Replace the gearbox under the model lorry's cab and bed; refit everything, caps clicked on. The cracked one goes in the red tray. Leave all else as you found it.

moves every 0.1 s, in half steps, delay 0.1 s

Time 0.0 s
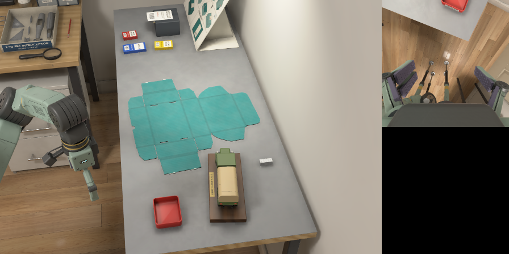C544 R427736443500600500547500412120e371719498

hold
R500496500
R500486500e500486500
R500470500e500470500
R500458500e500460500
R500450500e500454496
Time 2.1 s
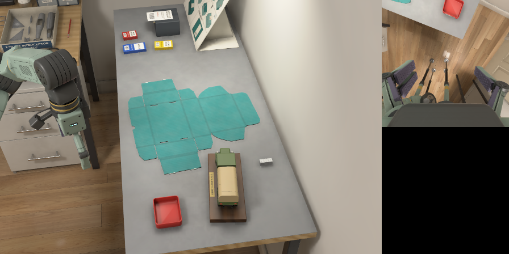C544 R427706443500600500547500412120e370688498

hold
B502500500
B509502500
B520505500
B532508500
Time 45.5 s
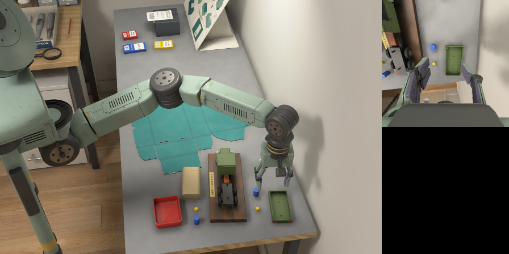C544 R554768469501600500600499500070e478717518

R427458553
R426460555
R424462555
R424470557
R425486553
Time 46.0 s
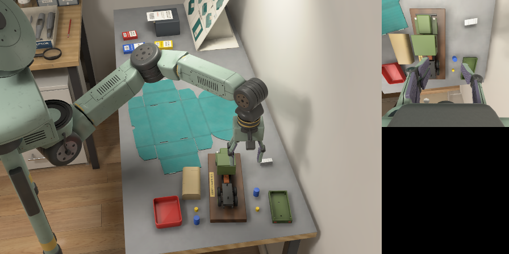C544 R535757484501600500600499500070e463709538

R450520538
R475550520
R492554505
R496540502
R498518500
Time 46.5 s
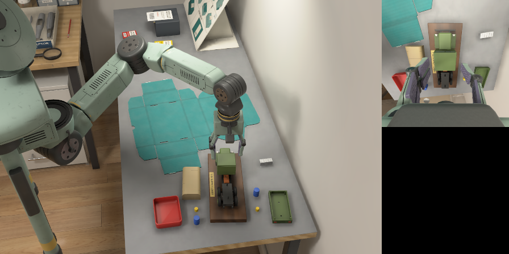C544 R523763492500600500600500500070e453711549

R500506500
hold
hold
hold
R500512500
R500524500500498500500
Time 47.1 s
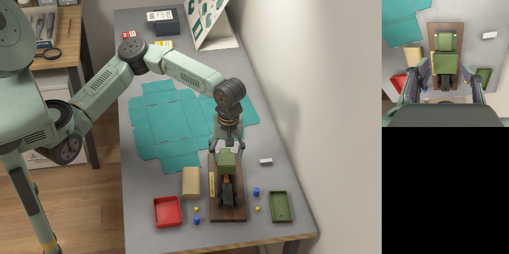C544 R523765492500600500600500500070e453712549

R500528500
R502524500
R500520500
R500516500
R500508500
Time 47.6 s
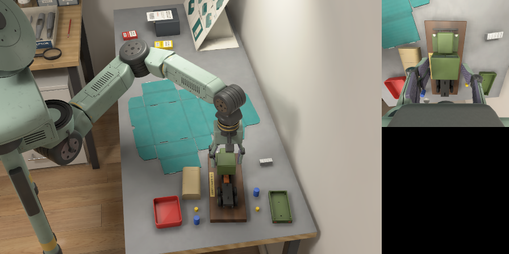C544 R523771492500600500600500501070e454715550

hold
R500500500
R500500500500500500483
hold
hold
hold
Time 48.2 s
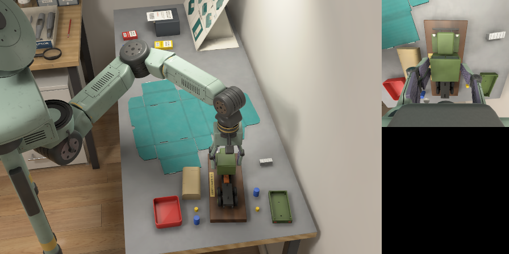C544 R523773492500600500600500501066e454716550

hold
hold
R500500500500500500494
hold
hold
